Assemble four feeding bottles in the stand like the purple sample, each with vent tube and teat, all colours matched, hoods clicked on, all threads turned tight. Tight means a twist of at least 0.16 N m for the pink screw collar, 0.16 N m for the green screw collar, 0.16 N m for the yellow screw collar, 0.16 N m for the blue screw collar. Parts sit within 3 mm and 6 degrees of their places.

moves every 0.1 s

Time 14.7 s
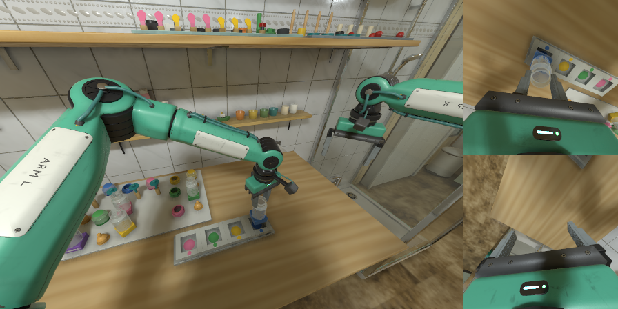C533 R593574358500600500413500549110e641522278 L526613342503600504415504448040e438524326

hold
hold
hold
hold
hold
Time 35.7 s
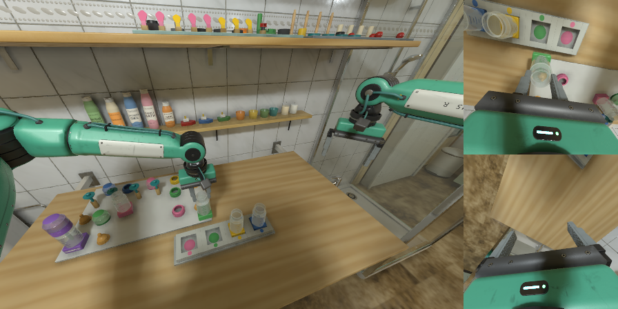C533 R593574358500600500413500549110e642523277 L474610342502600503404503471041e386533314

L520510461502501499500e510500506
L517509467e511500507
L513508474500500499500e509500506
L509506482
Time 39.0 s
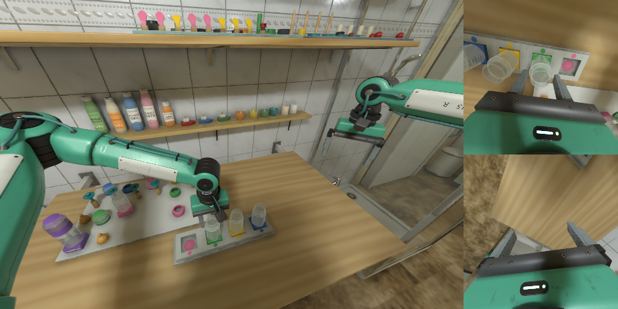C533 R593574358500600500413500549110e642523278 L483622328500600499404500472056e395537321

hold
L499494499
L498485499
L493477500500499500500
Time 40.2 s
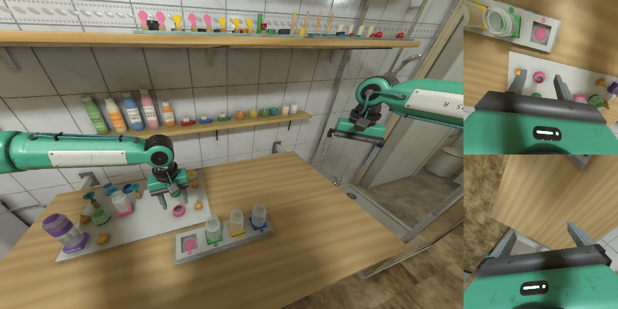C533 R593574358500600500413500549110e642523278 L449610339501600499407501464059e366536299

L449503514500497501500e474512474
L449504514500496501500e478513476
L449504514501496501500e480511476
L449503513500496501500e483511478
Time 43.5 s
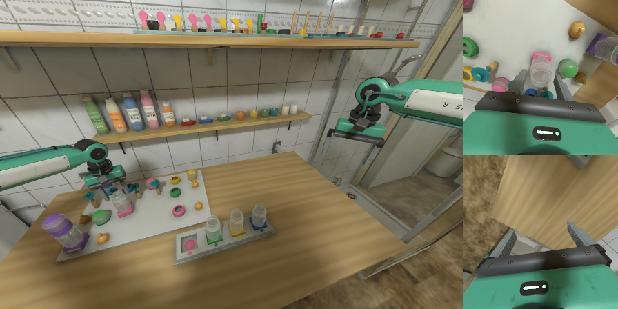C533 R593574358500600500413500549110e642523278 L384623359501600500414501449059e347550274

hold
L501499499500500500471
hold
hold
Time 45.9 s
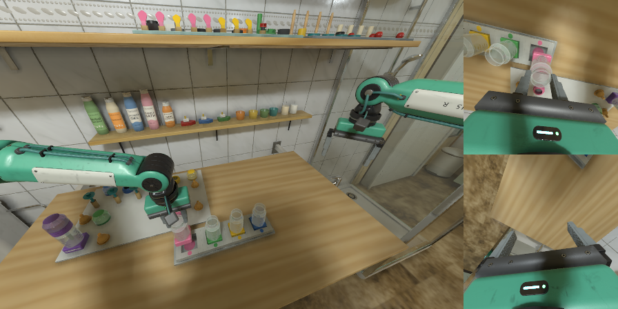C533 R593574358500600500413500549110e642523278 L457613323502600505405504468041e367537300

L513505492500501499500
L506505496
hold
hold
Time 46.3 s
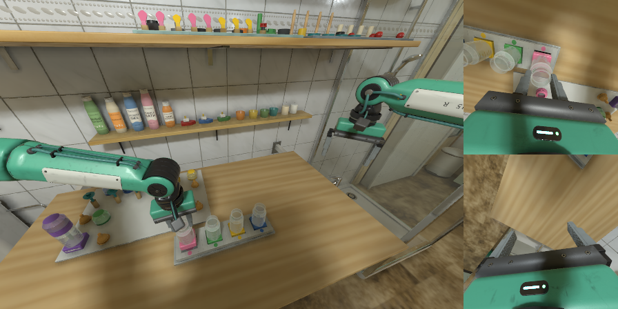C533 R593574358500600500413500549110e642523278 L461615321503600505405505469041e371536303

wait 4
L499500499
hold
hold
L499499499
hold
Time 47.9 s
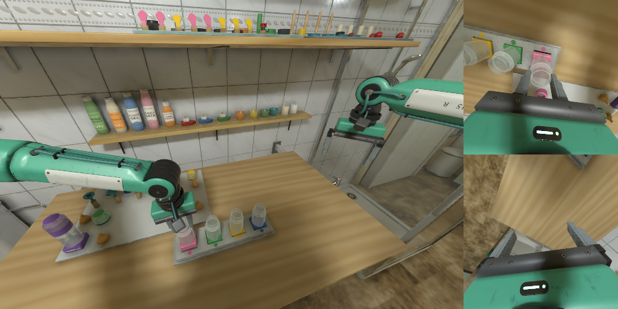C533 R593574358500600500413500549110e642523278 L461617321503600504405504469041e371537304

L500504500
L499502499
L499501498
L499501498
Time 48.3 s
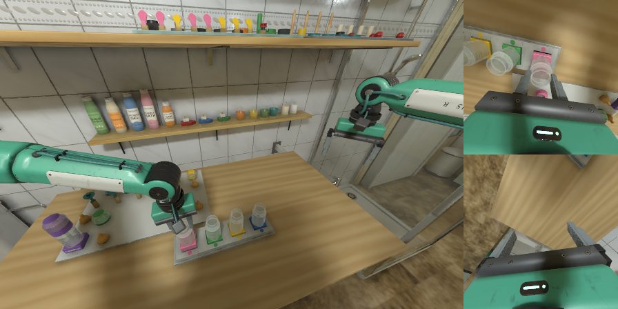C533 R593574358500600500413500549110e642523278 L461618321503600505405505469041e371538304

L499501498499500501500
L500503500497500501500
L501505501496500502500
L501506502497501502500
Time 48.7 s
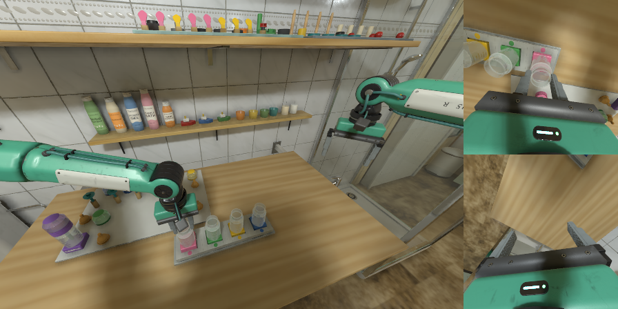C533 R593574358500600500413500549110e642523278 L461620322501600500405501469041e372538306

L501506501498500502500
L500506500
L499504499500500500500
L499502499
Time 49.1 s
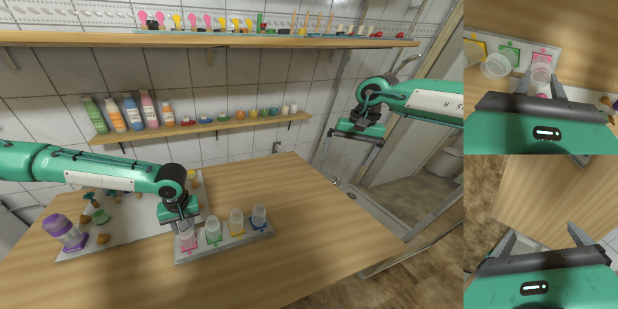C533 R593574358500600500413500549110e642523278 L462622322500600499405500469041e374540308

hold
hold
L500501499500500500515
hold
hold
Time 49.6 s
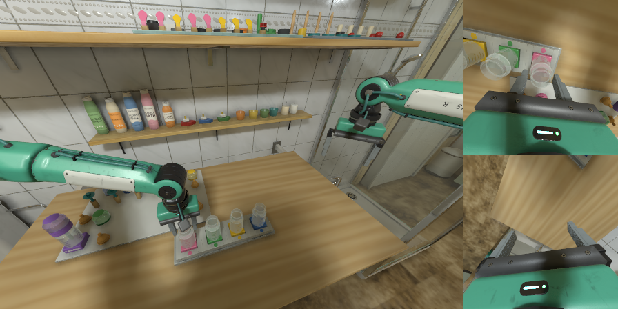C533 R593574358500600500413500549110e642523278 L462622322501600499405500469056e374540308

hold
L499497499
L499490499
L498482501
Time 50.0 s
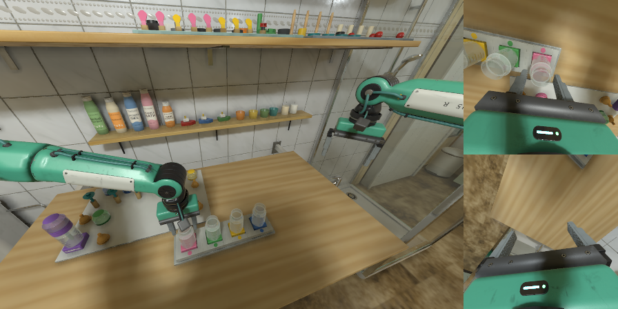C533 R593574358500600500413500549110e642523278 L462622322500600499405500469056e373539307

L491478509e494489491
L483478519500501500500
L474486529
L468495536500500500483
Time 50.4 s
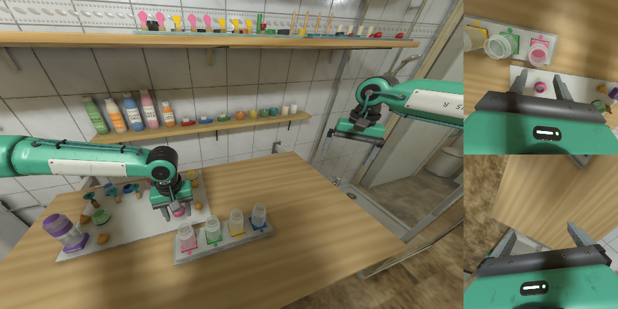C533 R593574358500600500413500549110e642523278 L455613331501600499405500470056e368537302

L465501538500500500500
L465504538
L465505539e494506495
L466506539501501501500e498504499
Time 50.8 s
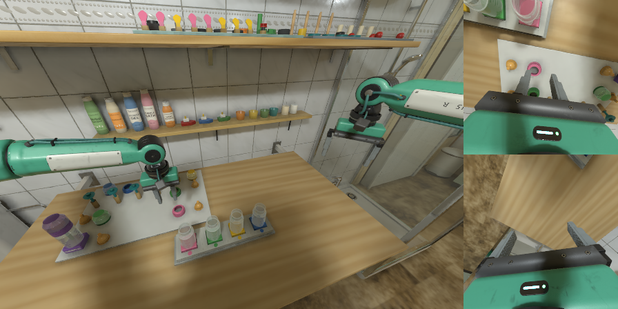C533 R593574358500600500413500549110e642523278 L442614346501600499405501470041e363541297

L467505538e499506501
L466505538e501507503
L466506538500501500500e503506505
L467505538
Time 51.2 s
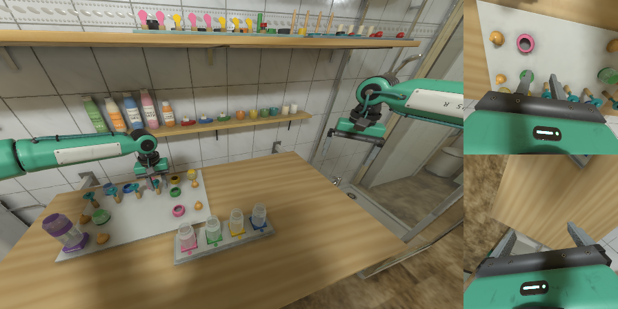C533 R593574358500600500413500549110e642523278 L425617366501600499404501471039e363543298

L469505536
L473505531
L479503525
L485501518
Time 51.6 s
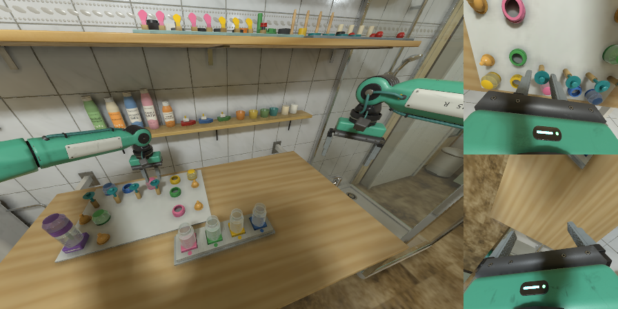C534 R593574358500600500413500549110e642523277 L413619380501600499404501472039e366546301

L490500512
L494500507501501500500
hold
hold
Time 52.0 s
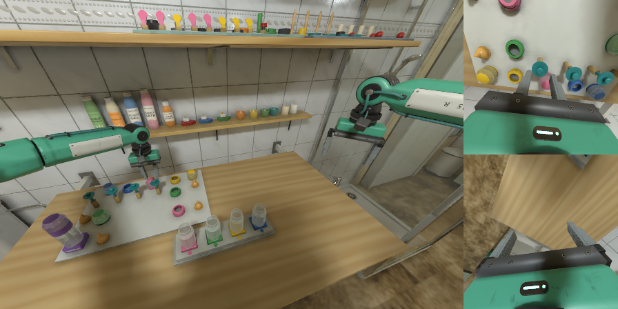C533 R593574358500600500413500549110e642523277 L409619384501600499404501473039e367547302

L500499499
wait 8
L501499498
hold
L500499499
hold
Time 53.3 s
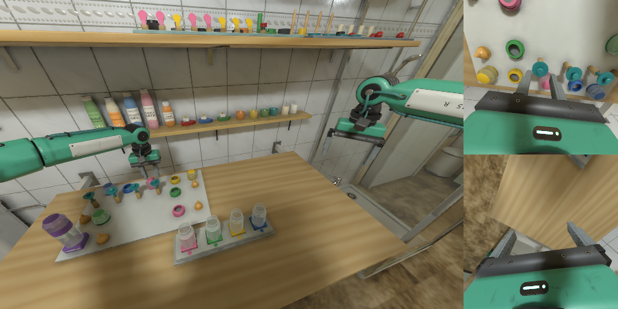C533 R593574358500600500413500549110e642523277 L410619384501600500404501472039e366547302

hold
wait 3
L500509499
L501519499e504505505
L501518498
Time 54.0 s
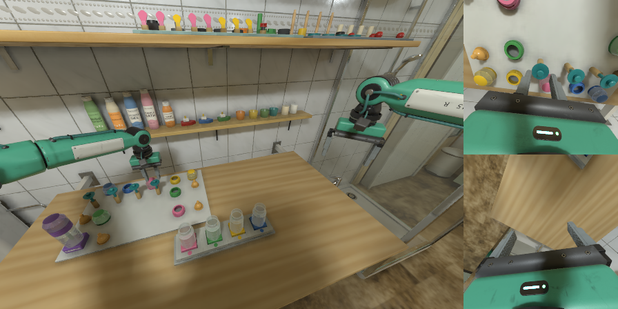C533 R593574358500600500413500549110e642523277 L410624384501600499404501472039e367548303

L501510499
L500504499
hold
L500499499501500500469
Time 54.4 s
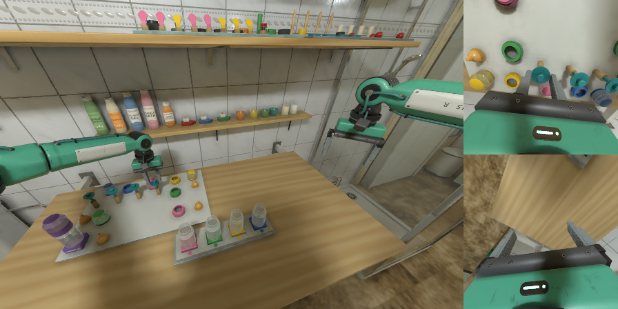C533 R593574358500600500413500549110e642523277 L410627384501600500404501472039e367549304

hold
hold
hold
L500497499
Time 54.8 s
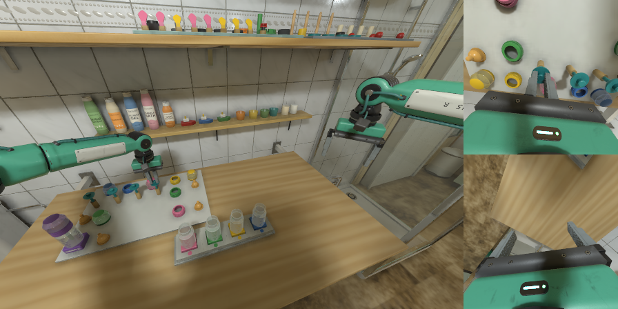C533 R593574358500600500413500549110e642523277 L410627384501600500404501472015e367550303

L500490499
L500480498
L500470498
L502464498
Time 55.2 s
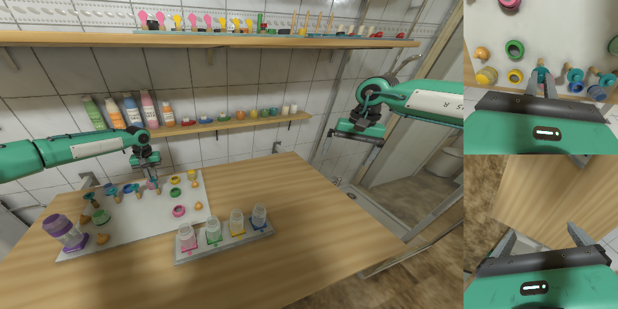C534 R593574358500600500413500549110e642523277 L410619384501600500404501472015e366547302

L512461495e505484501
L525463490499499500500e509481504
L537473486e511486507
L545484483e513489509
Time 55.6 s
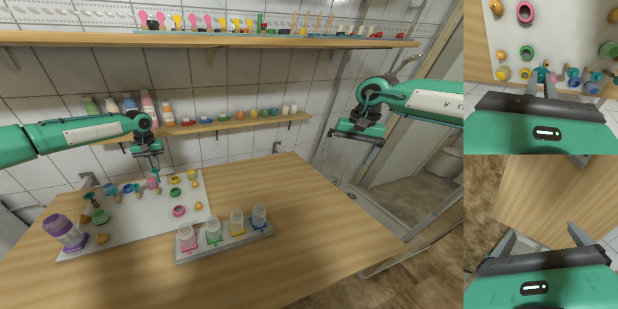C533 R593574358500600500413500549110e642523277 L420605381501600500404501472015e368540302

L547489482
L547490482500500500500
L548491482
L548491481e521489514
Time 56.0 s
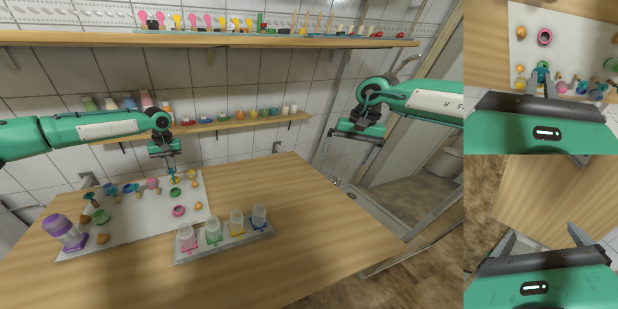C533 R593574358500600500413500549110e642523277 L441600373500600500404500472015e375536307

L548490481e523488514
L548490482e525491515
L547491482e527491515
L547491482e529491515
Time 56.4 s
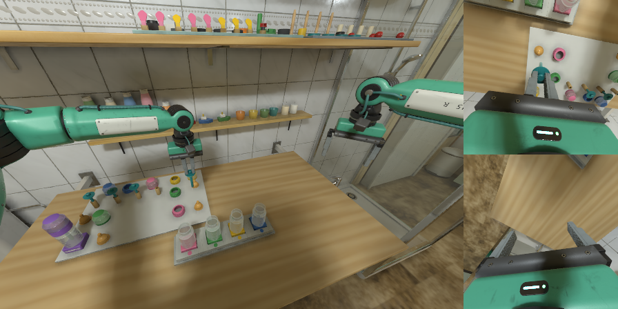C533 R593574358500600500413500549110e642523277 L462597365500600499404500472015e385530313

L547490482e530491514
L547490481e532490513
L547491482
L547491482
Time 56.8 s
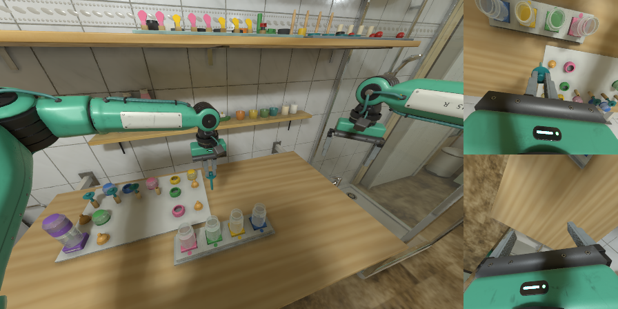C533 R593574358500600500413500549110e642523277 L484593357500600499404500472015e399525319

L546491482
L546491481e538491509
L547490481e541490507
L546490482e541493506
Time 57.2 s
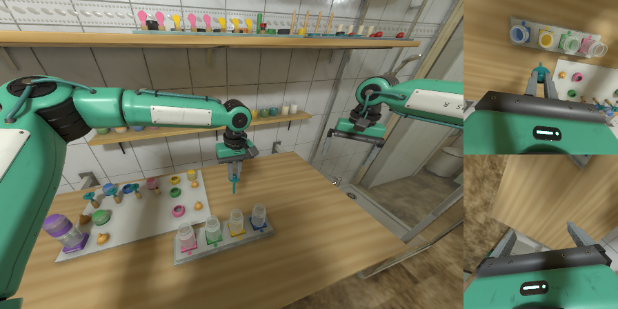C533 R593574358500600500413500549110e642523277 L505589349500600499404500472015e416521323

L545495482500499500500e541498506
L544503483e541501505
L533521486e532508506
L520537491
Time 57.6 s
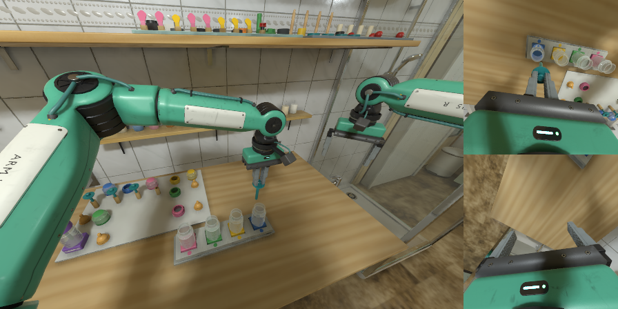C533 R593574358500600500413500549110e641522278 L523592342499600499404499471015e433521325

L508543496
L501541498
L499532498
L499524498e504512504
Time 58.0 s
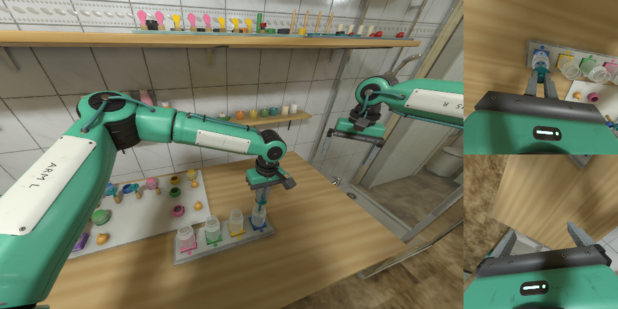C534 R593574358500600500413500549110e641522277 L526609341500600499404499471015e437530328

L499515499e503507502
L499508499
L499504499
hold
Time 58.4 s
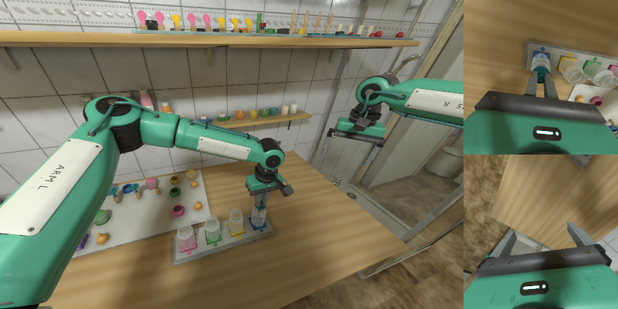C533 R593574358500600500413500549110e641522277 L526614341500600499404500471015e437532329

hold
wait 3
L498499499
hold
L498499499
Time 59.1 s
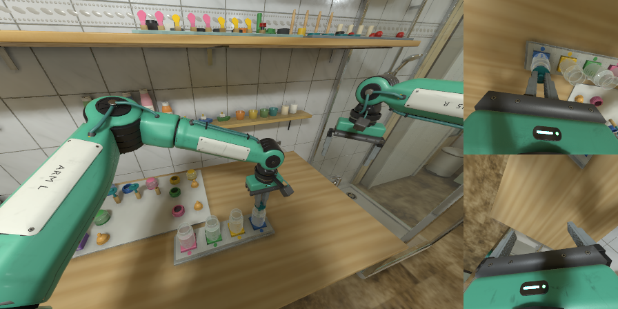C533 R593574358500600500413500549110e641522277 L526614341500600499404500471015e437532329

hold
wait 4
L499502499
L499505499
L499505499
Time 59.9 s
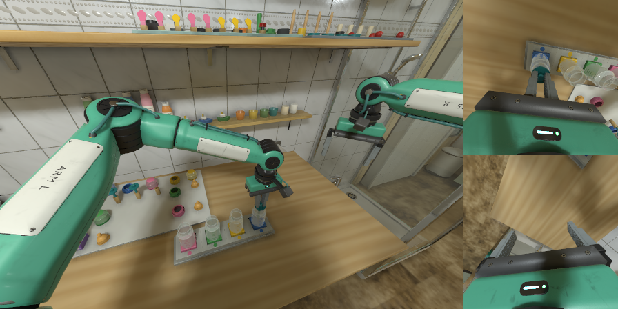C533 R593574358500600500413500549110e641522277 L526616341500600499404499471015e437533329

L499504500
L499503499
L499502499
L499500499
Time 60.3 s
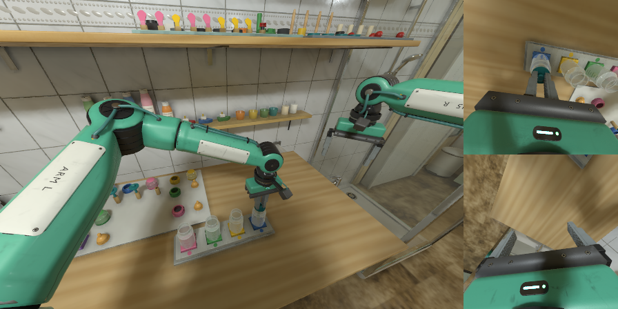C533 R593574358500600500413500549110e641522277 L526617342500600499404500471015e438534330

hold
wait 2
L499500499500500500516
hold
hold
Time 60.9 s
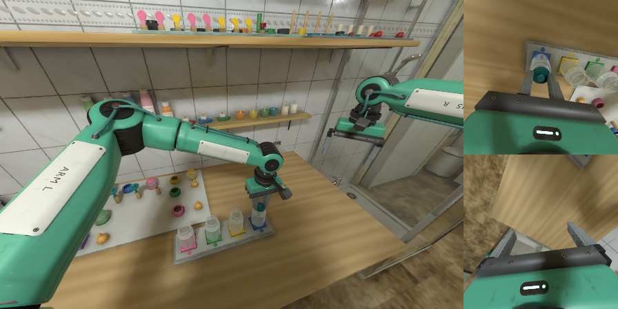C533 R593574358500600500413500549110e641522278 L526617342500600499404500471031e438534330

hold
L499498499
L498490499
L495481500
L484478503
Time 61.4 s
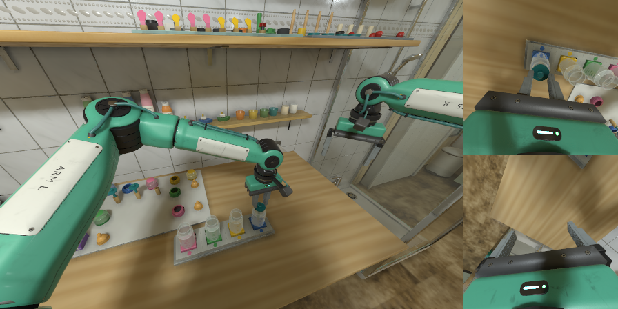C534 R593574358500600500413500549110e641522277 L525614342500600499404500471031e436532329

L470480506e472488495
L458488509e464493495
L451495512500500500508e457499494
L448501512e456503493
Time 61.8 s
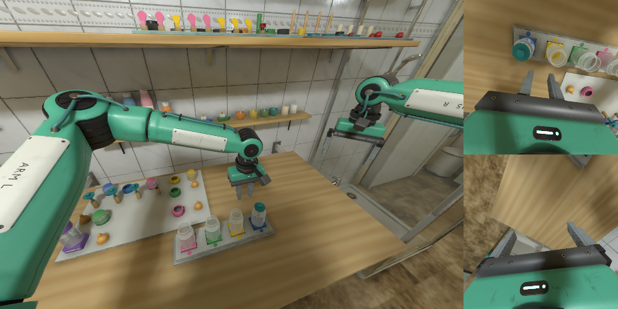C533 R593574358500600500413500549110e641522278 L508608346500600499404500471032e420529327

L448503512e456504491
L448504512500499500500e458506490
L448504512e459507488
L448504512e461507486
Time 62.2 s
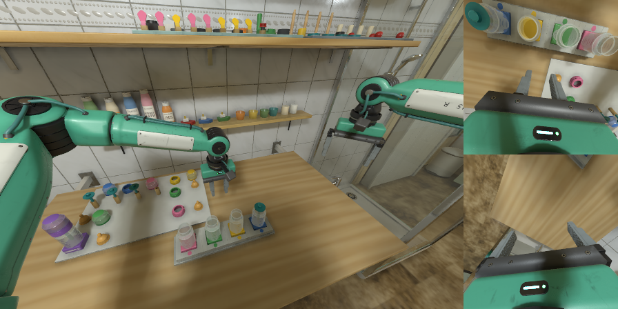C533 R593574358500600500413500549110e642523277 L489610351501600499405501470039e400531321

L448504512e463508485
L448504512e465508484
L448504512e467508483
L448504512e468509482
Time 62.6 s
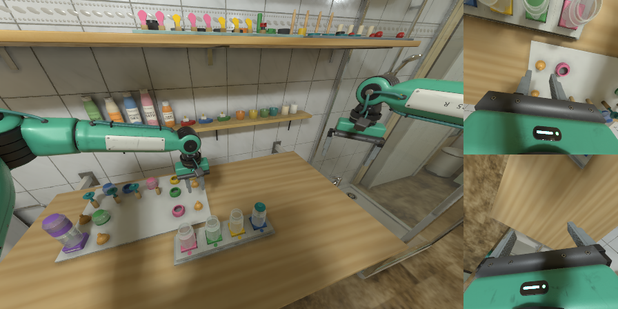C533 R593574358500600500413500549110e642523277 L466612357501600499405501470039e384534313

L448504512e471509482
L448504512e473510482
L449504512e477508483
L449504513
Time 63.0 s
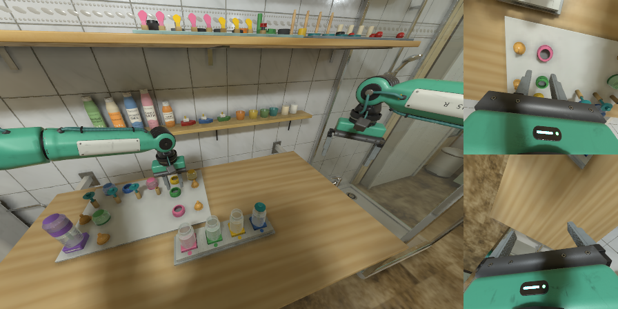C533 R593574358500600500413500549110e642523277 L443614363501600499405501470039e371538304

L449504512
L448504512
L448504512e486508487
L449505512500499500500e488507488
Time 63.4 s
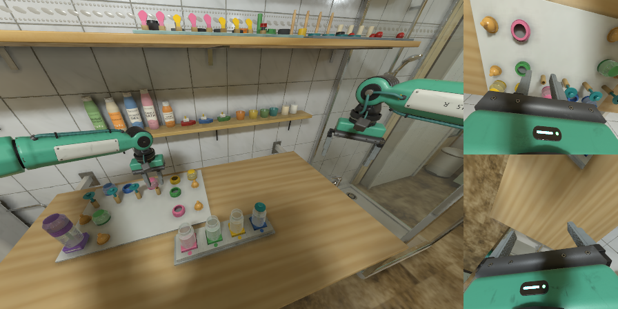C533 R593574358500600500413500549110e642523277 L417617370501600499405501470039e362542297

L450504512e490507490
L453504511e493507493
L459503509e495506495
L467502507e497504497
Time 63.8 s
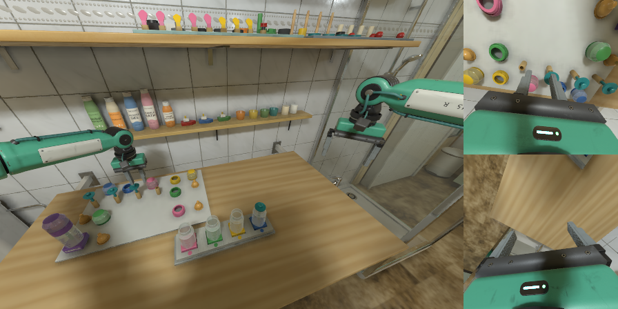C533 R593574358500600500413500549110e642523277 L399619375502600499405501469039e358545292

L476500505
L484500503
L491500501
L496500500
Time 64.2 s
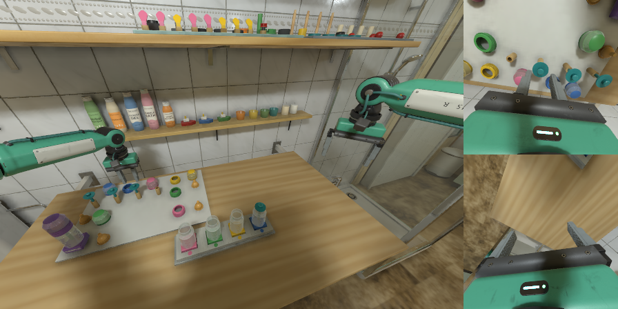C533 R593574358500600500413500549110e642523277 L389619378502600500405501469039e357546291

hold
hold
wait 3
L502499499
hold
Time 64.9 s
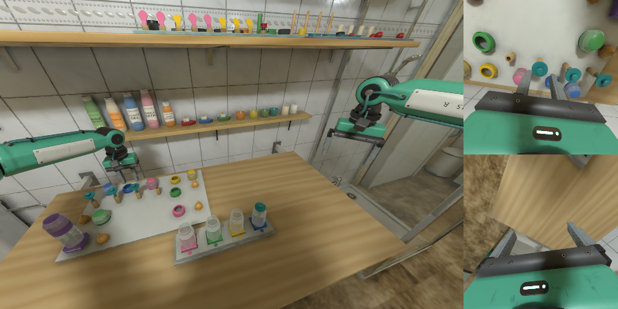C533 R593574358500600500413500549110e642523277 L389620378501600500405501469039e357546291

hold
hold
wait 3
L500509499
L501519499
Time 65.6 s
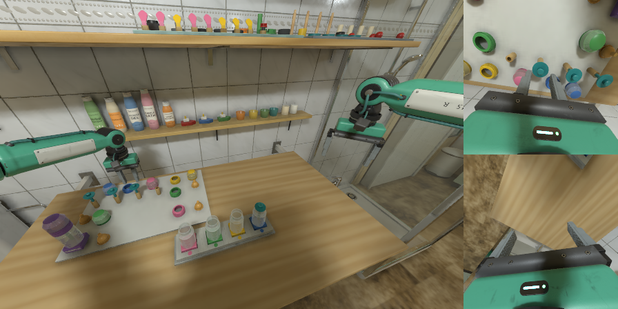C533 R593574358500600500413500549110e642523278 L389621378501600500405501469039e357547291

L501517499
L500510499
hold
L501500499
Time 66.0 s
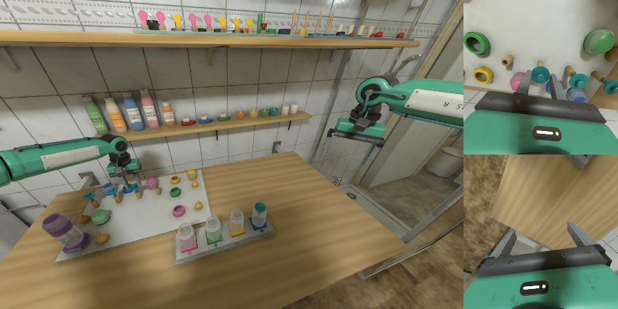C533 R593574358500600500413500549110e642523277 L389627378501600500405501469039e358549292

L501499499500500500469
hold
hold
hold
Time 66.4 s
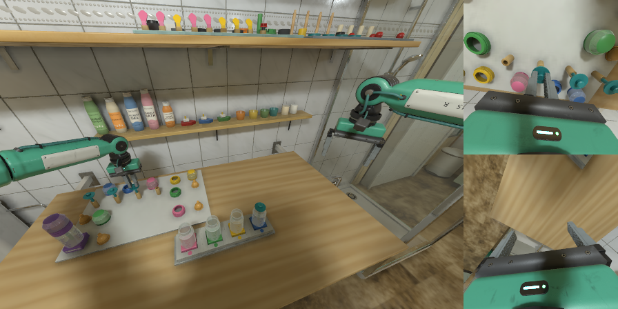C533 R593574358500600500413500549110e642523277 L389627378501600500405501469015e358549292

L500498499
L500490499
L500480499
L500470498e501488498
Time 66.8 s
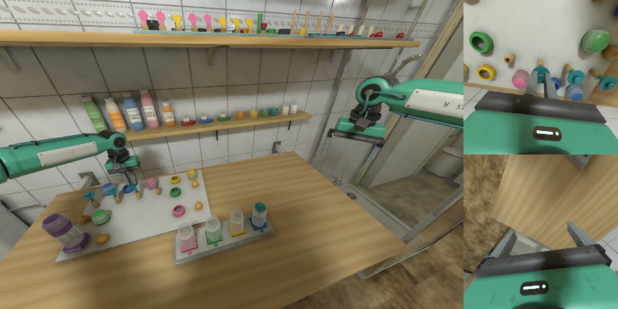C534 R593574358500600500413500549110e642523277 L389623378501600500405501469015e357548292

L503464498e502485498
L513461495e503486500
L525462490e504486501
L536472486e505487502
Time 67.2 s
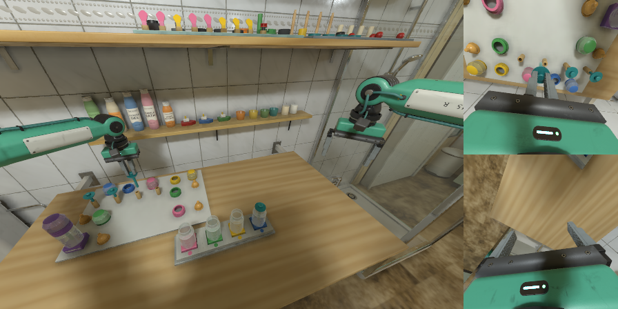C533 R593574358500600500413500549110e642523277 L395607376501600500405501469015e358541290

L544484483e507490506
L548489482e509492509
L548490482e511492511
L547491482e512490511
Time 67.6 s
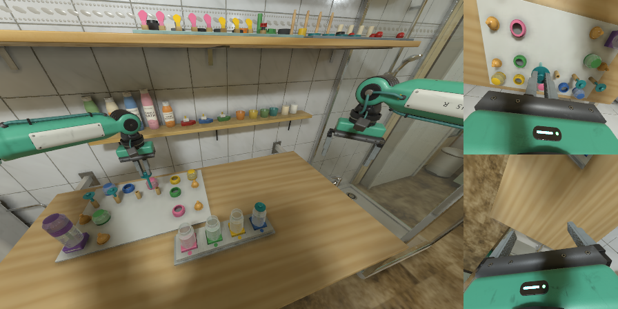C533 R593574358500600500413500549110e642523278 L417601367501600500405500469015e361537292

L548491482e514489513
L548490482e516491515
L548490482e519489516
L547491482500501500500e520488516
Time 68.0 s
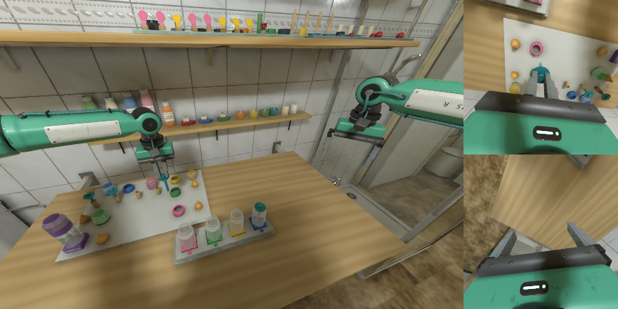C533 R593574358500600500413500549110e642523278 L436597361501600499405500469015e367531298

L547491482e522488517
L547490481e524488517
L548490481e526488517
L547490482e529488518
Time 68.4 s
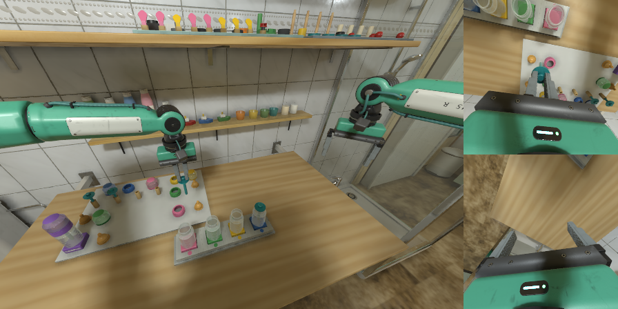C533 R593574358500600500413500549110e642523278 L457593353500600499405500470015e378525305

L547490482e531488517
L547491482e532488516
L547491481e535489516
L547490481e537489515
